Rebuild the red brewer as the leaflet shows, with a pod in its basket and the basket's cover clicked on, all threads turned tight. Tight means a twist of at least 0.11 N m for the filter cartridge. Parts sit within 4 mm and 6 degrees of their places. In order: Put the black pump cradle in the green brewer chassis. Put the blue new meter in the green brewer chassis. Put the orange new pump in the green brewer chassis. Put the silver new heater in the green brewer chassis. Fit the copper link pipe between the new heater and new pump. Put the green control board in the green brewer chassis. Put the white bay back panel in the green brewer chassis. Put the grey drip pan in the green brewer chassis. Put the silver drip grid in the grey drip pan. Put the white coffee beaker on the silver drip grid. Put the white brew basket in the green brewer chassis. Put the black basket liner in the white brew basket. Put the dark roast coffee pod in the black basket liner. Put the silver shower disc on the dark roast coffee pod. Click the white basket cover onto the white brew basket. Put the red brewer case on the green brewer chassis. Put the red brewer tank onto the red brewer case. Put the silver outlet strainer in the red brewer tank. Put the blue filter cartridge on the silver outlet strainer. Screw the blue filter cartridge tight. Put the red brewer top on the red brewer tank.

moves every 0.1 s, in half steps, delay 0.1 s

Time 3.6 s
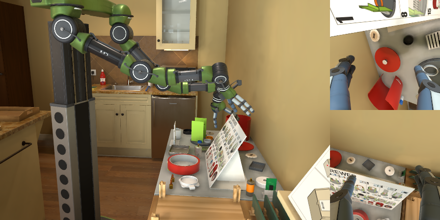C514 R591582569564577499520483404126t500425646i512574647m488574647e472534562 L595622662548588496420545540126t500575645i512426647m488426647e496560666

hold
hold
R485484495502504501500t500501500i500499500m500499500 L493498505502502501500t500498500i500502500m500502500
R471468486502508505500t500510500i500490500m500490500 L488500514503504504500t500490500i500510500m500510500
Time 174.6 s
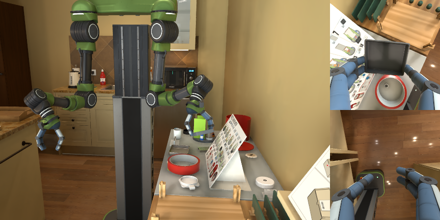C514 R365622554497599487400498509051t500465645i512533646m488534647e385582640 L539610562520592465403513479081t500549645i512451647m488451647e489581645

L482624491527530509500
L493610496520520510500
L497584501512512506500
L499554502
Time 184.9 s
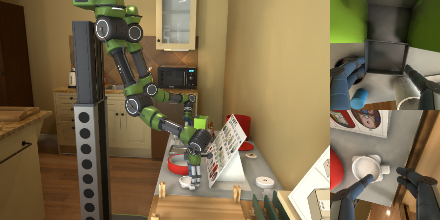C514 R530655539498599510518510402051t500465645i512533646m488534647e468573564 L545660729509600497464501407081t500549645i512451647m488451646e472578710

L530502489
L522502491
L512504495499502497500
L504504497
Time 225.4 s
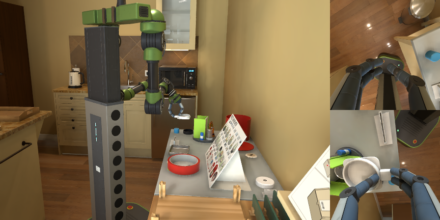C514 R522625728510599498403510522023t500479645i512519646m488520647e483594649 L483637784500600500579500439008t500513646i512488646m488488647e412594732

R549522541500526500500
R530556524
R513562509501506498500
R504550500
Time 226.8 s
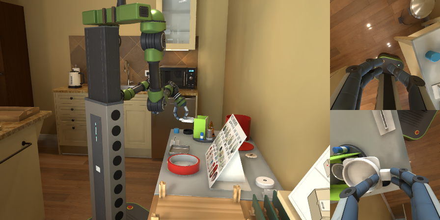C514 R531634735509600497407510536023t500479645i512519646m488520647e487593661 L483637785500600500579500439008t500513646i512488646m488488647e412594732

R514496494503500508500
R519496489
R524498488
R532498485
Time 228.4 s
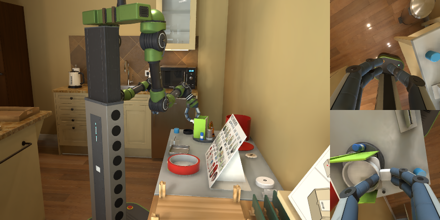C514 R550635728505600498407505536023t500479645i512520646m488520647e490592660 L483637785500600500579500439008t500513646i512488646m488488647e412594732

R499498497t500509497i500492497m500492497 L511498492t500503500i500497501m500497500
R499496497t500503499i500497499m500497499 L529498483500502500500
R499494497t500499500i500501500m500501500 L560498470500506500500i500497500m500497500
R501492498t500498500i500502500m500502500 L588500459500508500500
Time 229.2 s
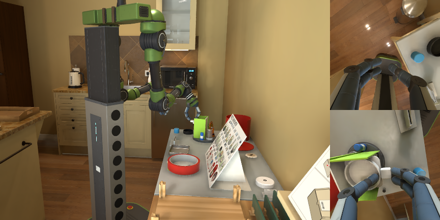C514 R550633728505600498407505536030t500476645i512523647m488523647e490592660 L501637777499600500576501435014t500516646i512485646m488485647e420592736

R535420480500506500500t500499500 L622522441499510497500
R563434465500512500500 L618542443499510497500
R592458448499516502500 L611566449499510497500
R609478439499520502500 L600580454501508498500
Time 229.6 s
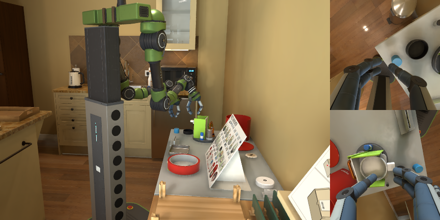C514 R555621725505600498408505539035t500474645i512526647m488526647e493592663 L522640767499600500572501431014t500516646i512484646m488485647e433589740

R618492432499522502500 L579576464501508498500
R619496428500522500500 L557560473
R617498425500522500500 L530536484
R614498421501522498500
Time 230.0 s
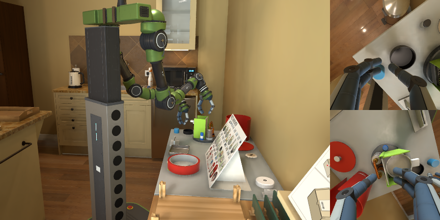C514 R574619715503600498413503550035t500473645i512526647m488526647e501590665 L537652761499600500569501428014t500516646i512484646m488485647e445584742

R611498417501524498500
R608498416501524498500
R596496421500522500500
R579498428500520500500
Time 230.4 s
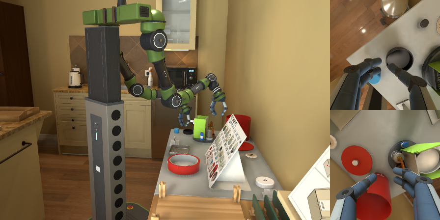C514 R596619699502600498422502562035t500473645i512526647m488526647e513587665 L539655760500600500569500427014t500516646i512484646m488485647e447583742

R558498444500514500500
R539498459501510498500
R521496477
R507496490499504497500
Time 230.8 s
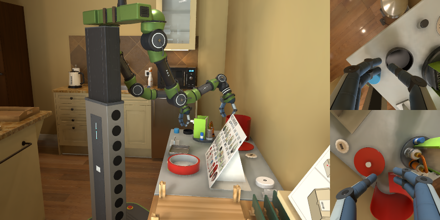C514 R606619690501600499427502569035t500473645i512526647m488526647e518585664 L539655760500600500569500427014t500516646i512484646m488485647e447583742

hold
hold
R496498500500500500500
R496498498
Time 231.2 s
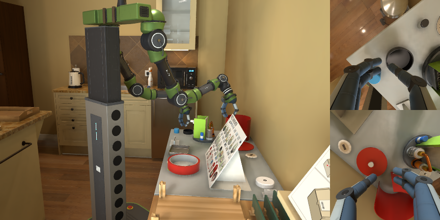C514 R607619690502600498428503570035t500473645i512526647m488526647e518585664 L539655760500600500569500427014t500516646i512484646m488485647e447583742

L498498499
hold
hold
R497498501
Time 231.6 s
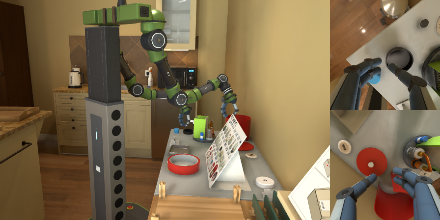C514 R607619690502600499428502569035t500473645i512526647m488526647e518585664 L539655760500600500569500427014t500516646i512484646m488485647e447583742

hold
hold
R496498503
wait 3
L498502499
L499508497
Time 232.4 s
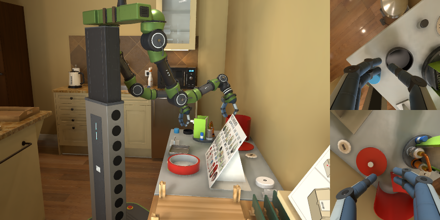C514 R606619690502600499428502569035t500473645i512526647m488526647e518585664 L539655760500600500569500427014t500516646i512484646m488485647e447583742

L500518496
L500526496
L499534497
L499536497
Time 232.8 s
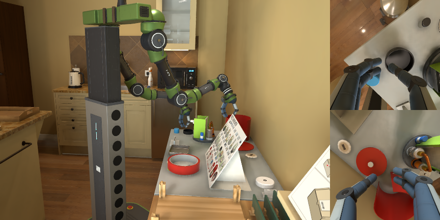C514 R606619690502600499428502569035t500473645i512526647m488526647e518585664 L539658759500600500569500427014t500516646i512484646m488485647e448583742

L498532499
L498524499
hold
hold
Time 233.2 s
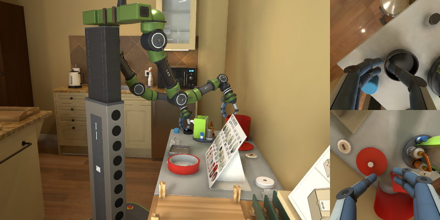C514 R606619690502600499428502569035t500473645i512526647m488526647e518585664 L539663759500600500569500427014t500516646i512484646m488485647e449582742

hold
L496500500
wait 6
Lt500494500i500504500m500505500
hold
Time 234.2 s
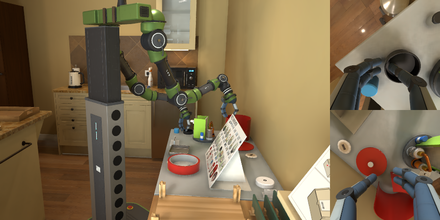C514 R606619690502600499428502569035t500473645i512526647m488526647e518585664 L539664759500600500569500427014t500516646i512484646m488485647e450582742

Lt500494500i500504500m500505500
Lt500494500i500505500m500505500
Lt500495500m500505500
Li500505500m500505500
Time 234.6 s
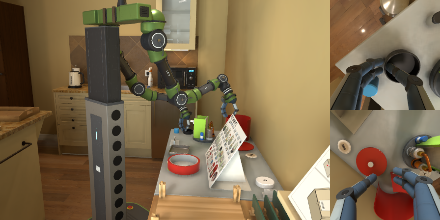C514 R606619690502600499428502569035t500473645i512526647m488526647e518585664 L539664759500600500569500427003t500509646i512489646m488490647e450582742

R501496494 L497492501t500499499i500505500m500501499
R505498482500504500500 L497484501t500497499i500501500m500502499
R515498463500508500500 L497460501t500491496i500504498m500506497
R526500439500514500500 L498430499t500485493i500508496m500511496
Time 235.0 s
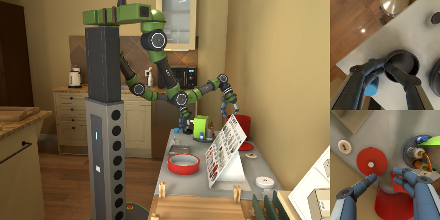C514 R607619689502600498428502570035t500473645i512526647m488526647e518585664 L539663759500600500569500427000t500508646i512492647m488492647e449582742

R537510418500518500500 L498400499t500482491i500512494m500514494
R543528403502522501500 L498378499t500484491
R544548399502522501500 L499368497
R543566403500522500500 L500362496500502500500m500514494
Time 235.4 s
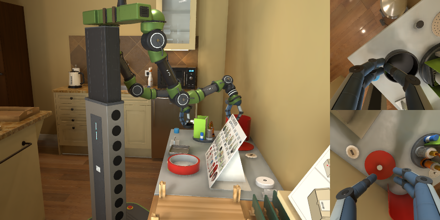C514 R613622675501600499437501577035t500473645i512526647m488526647e523584660 L539646759500600500569500427000t500505645i512492646m488492647e446584741

R539580410500520500500 L508364484t500485492
R537586413500520500500 L520370465500504500500
R535588417500520500500 L534384441499504502500
R535588417501520498500 L546406418499506502500
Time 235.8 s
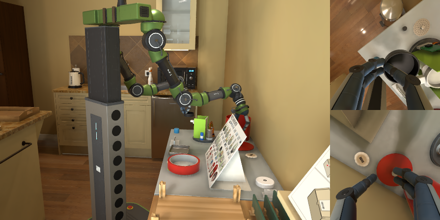C514 R620633661500600499445501583035t500473645i512526647m488526647e526582656 L541627757501600501568500427000t500505645i512492646m488492647e447583741

R535590417501518498500 L557432401499508502500
R535588417501518498500 L561460392498508499500
R531578426501516498500 L558486399498508499500
R523560442498514499500 L546510418498506499500
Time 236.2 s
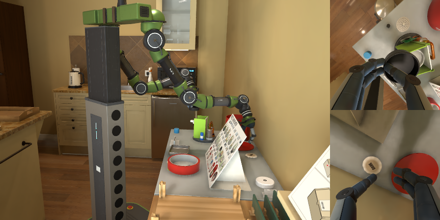C514 R627650646499600500456500590035t500473645i512526647m488526647e536577651 L551614739500600500565500424000t500505645i512492646m488492647e458578736

R513538462 L530536446
L514564471
R499504493501502498500 L504572488
L497564496
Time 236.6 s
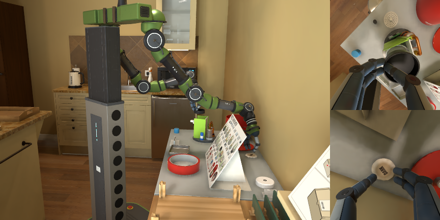C514 R630657640499600500460500592035t500473645i512526647m488526647e541573650 L557620730499600500563500422000t500505645i512492646m488492647e460577733

L496542498
L496522500
hold
hold
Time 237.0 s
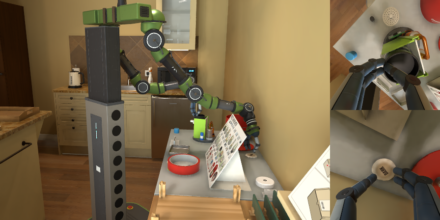C514 R630657639500600500460500592035t500473645i512526647m488526647e541573650 L557627730500600500563500422000t500505645i512492646m488492647e460577733

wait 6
R496496498
hold
hold
hold
R498502499498500499500t500496500i500504500m500504500 L499500497
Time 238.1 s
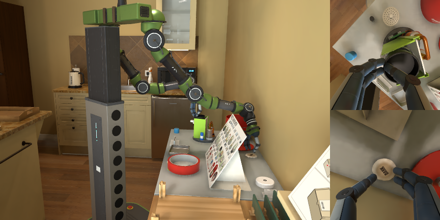C514 R630657639500600500460500592035t500473645i512526647m488526647e541573650 L557628730500600500563500422000t500505645i512492646m488492647e459577733

R498508499t500490500i500510500m500509500 L503502495502502501500
R499520502i500509500 L504506493501502503500t500486493i500512494m500514493
R499530502 L503510495
R497532501 L501514498
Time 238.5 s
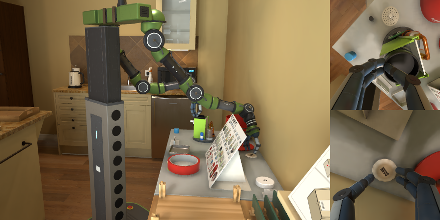C514 R630660639500600499460500592051t500465645i512534647m488533647e543571650 L557629729499600500562501422000t500505645i512492646m488492647e461576733

R496528498 L498518499
R496516500 L498518499
L496516500
Rm500501500
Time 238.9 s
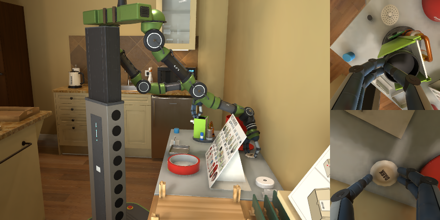C514 R631664639500600499460500592054t500464645i512535647m488535647e546568650 L558632729498600500562501422000t500505645i512492646m488493647e461576733

hold
L498502499
hold
Rm500501499
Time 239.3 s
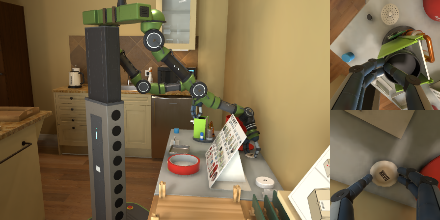C514 R630665639500600499460501592055t500463645i512535647m488535647e547568650 L558632729499600500562501422000t500505645i512492646m488493646e461576733

hold
Rt500505500i500495500m500495500 Lt500493497i500506497m500507497
Rm500495500 Lt500501500i500501500m500501500
Ri500499500 Lt500502500i500499500m500499500
Rt500505500i500501500m500495500 Lt500503500i500497500m500497500
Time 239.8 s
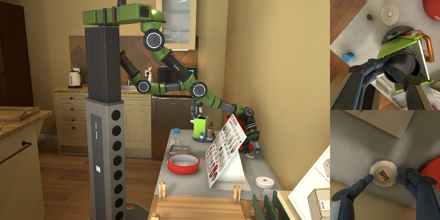C514 R630664639500600499460501592049t500467645i512533647m488533646e547568650 L558632729499600500562501422000t500507646i512492646m488492646e461576733

Rt500505500m500495500 Lt500503500i500496500m500496500
Lt500503500i500496500m500495500
Rt500499500m500495500 Li500498500m500495501
R496500500t500499500 Li500501500
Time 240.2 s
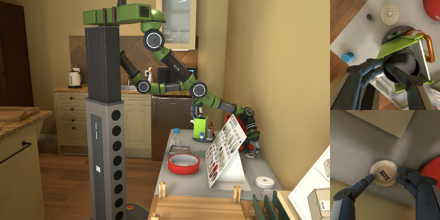C514 R631664639500600500460500592047t500468646i512534647m488531647e547568650 L558633729499600500562501422006t500510645i512488646m488487646e461576733

Rm500495500 Lt500503500i500501500m500501500
Rm500495500 Lm500501500
Rt500502500i500498500m500499500 Li500499500
Rt500506499i500496499m500496499
Rt500509498i500493499m500494499
hold
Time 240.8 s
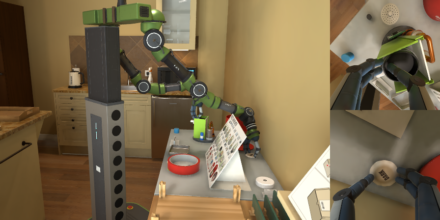C514 R631664639500600500460500592046t500468645i512532646m488530646e547568650 L558633729499600500562501422009t500513646i512488646m488488646e461576733

R494496499 L497494501
R494486499 L497488501
R495462502 L489480504
R496428507 L476476508
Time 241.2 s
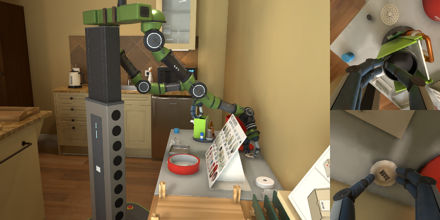C514 R631663639500600499460500592045t500469645i512531646m488531647e545570650 L558631729499600500562501422009t500513646i512488646m488488646e461576733

R494400521500496500500 L454476519500498500500
R488382541500494500500 L430478532500496500500
R484378563500490500500 L418466551498490499500
R482382580500488500500 L418444568498484499500
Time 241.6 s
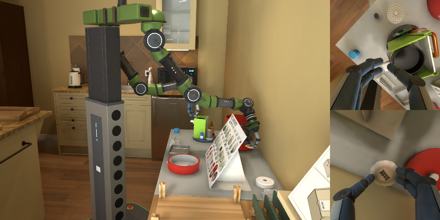C514 R630648643500600499459501591045t500469645i512531646m488530647e538575651 L550628733499600500563501423009t500513646i512488646m488488646e456580733

R480386588500486500500 L430424585496474498500
R478390592499486502500 L440412595496470498500
R472396596499484502500 L444418606497464496500
R465406599502484501500 L442434614497460496500
